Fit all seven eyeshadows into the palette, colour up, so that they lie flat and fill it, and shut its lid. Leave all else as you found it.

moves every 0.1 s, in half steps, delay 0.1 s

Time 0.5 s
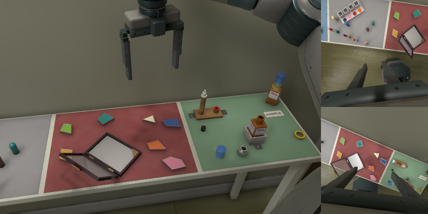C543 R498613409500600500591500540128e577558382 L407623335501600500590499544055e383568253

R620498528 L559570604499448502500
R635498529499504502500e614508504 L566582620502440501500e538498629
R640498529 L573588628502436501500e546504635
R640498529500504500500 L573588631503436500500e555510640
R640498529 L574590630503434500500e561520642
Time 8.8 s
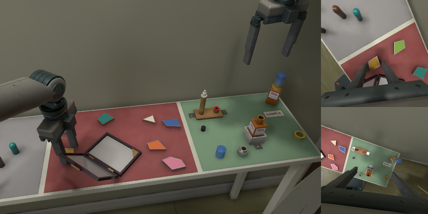C543 R582612428500600500594500535128e644569374 L433674383500600500520500598055e402582307

hold
L501498498500500500482
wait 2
L500498497
L500492497
L500480497500500500496
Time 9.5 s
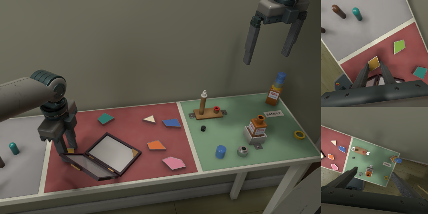C543 R582612428500600500594500535128e644569374 L433674383500600500520500598041e403582307

L497462497
L494448501500504500500
L483450511500512500500e507482501
L471464528500524500500e513498513
L470482545500538500500e521514528
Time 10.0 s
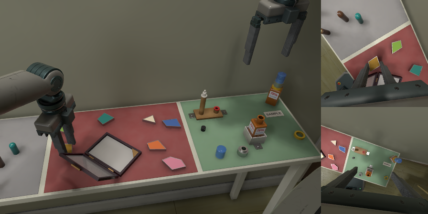C543 R582612428500600500594500535128e644569374 L432668384500600500522500598041e403579306

L484494560500550500500e532526543
L517498561502558501500e543526554
L561498551502562501500e552516556
L604498532502558501500e554506553
L634496508503546500500e552494546
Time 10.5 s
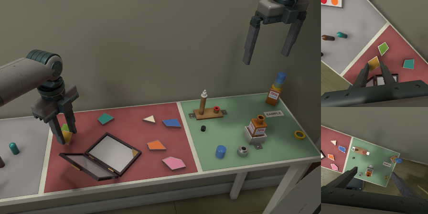C543 R582612428500600500594500535128e644569374 L432666394500600499552500585041e409582314

L649498487501532498500e549488538
L654498472
L639498465
L613498464
L580498470
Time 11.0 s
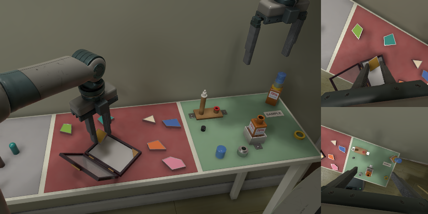C543 R582612428500600500594500535128e644569374 L459666393500600500569500572041e418579321

L545498480
L520502488
L507512495
L501520496
L500524497
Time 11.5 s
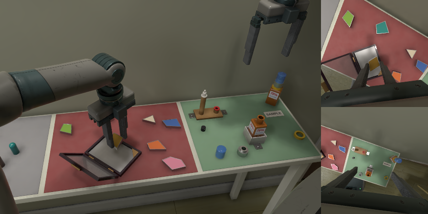C543 R582612428500600500594500535128e644569374 L470666390501600500570500572041e421578323

L498520499
L498512499
hold
hold
hold
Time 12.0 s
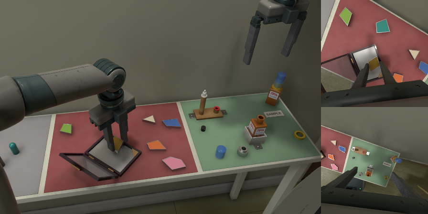C543 R582612428500600500594500535128e644569374 L470670390501600500570500572041e421581323

L500500497
L498502496502500501500
L498508496
L498512496e506506508
L498512499e506508508
L500510500e508508509
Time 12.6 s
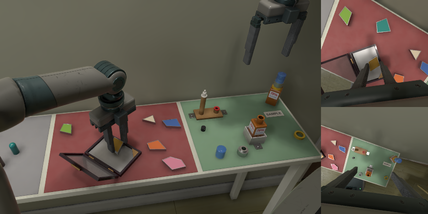C543 R582612428500600500594500535128e644569374 L470671390500600500570500572041e420581323

L500506500e506508508
L500502500500502500500
hold
hold
hold
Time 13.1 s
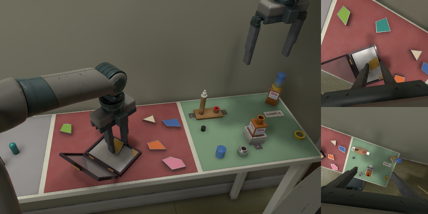C543 R582612428500600500594500535128e644569374 L470673390500600500570500571041e421581324

L500498497500500500510
L500498497500500500505
hold
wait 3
L500488497
L500476497
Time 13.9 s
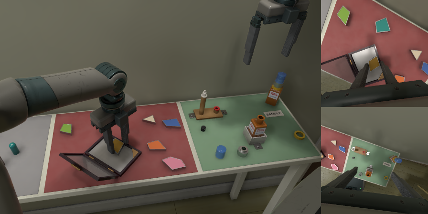C543 R582612428500600500594500535128e644569374 L470673390500600500570500571046e421581324

L499462502500498500500
L494458510500496500500
L483466533500492500500
L471480559500488500500
L457492592500480500500e547526537
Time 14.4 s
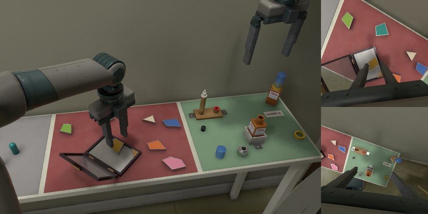C543 R582612428500600500594500535128e644569374 L469666393500600500568500573046e422579324

L449498614500476500500e567540551
L444498620500474500500e582548558
L449500611502478501500e587554558
L460498582503482500500e571544543
L475500549
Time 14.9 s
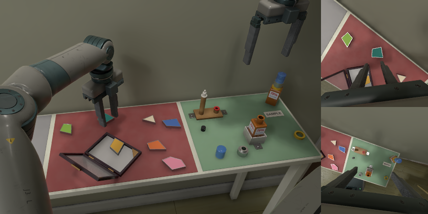C543 R582612428500600500594500535128e644569374 L459666415500600499556501583046e434586333

L485504524
L492512509502498501500
L497514503
L500514500
L500510497
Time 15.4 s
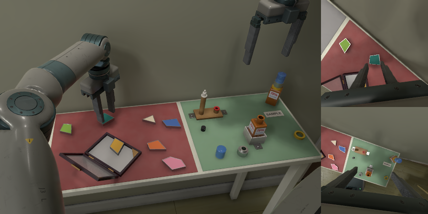C543 R582612428500600500594500535128e644569374 L457668420501600499553500585046e440590336

hold
hold
hold
hold
L500502497502500501515
L500506497
